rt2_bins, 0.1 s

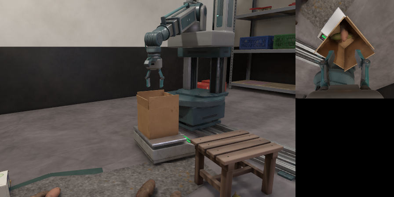R 518 120 385, -6 -3 -100, 46 -89 0, 59. Base. Camera 1277 892 550, -66 -72 -21, -74 68 -2

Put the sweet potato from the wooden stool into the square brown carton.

0 128 128 134 128 128 128 1 128 128 128
